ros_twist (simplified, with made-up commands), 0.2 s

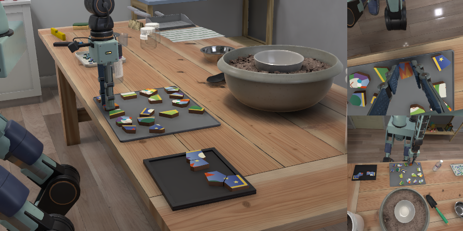R 304 187 34, 0 0 -100, -32 95 0, 34. Base. Camera 359 -1178 510, 9 93 -37, 99 -11 -3

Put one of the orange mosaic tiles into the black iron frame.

twist: {linear: {x: 0.009, y: -0.012, z: 0.062}, angular: {x: -0.01, y: 0.01, z: -0.09}}
gripper: {position: 0.026}
cmd_vel: {linear: {x: 0.000, y: 0.000}, angular: {z: 0.00}}
